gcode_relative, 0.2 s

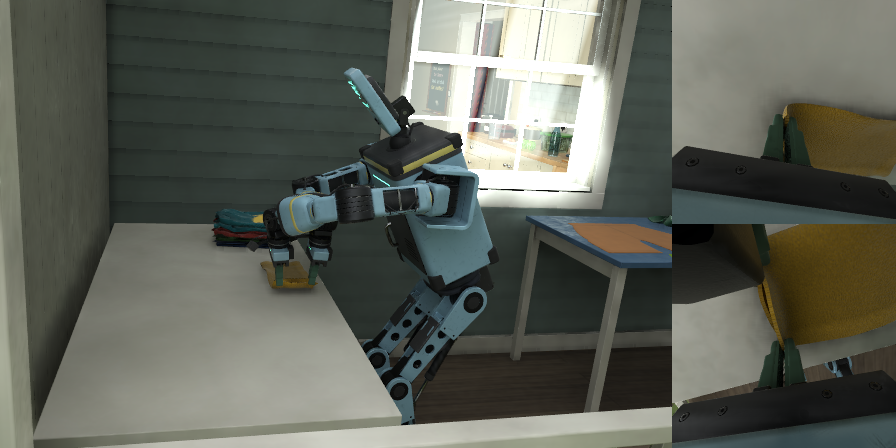R 405 118 836, 10 -11 -99, -4 -99 11, 4. L 509 119 836, -8 -10 -99, -2 -99 11, 4. Base. Camera 846 1924 1514, -26 -93 -26, -97 25 8

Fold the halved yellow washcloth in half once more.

T1 G91 G1 X0.1 Y-0.4 Z0.9 A0.3 B0.0 C0.0 S1.6
T2 G91 G1 X-0.1 Y0.0 Z1.2 A0.3 B0.2 C0.0 S0.0
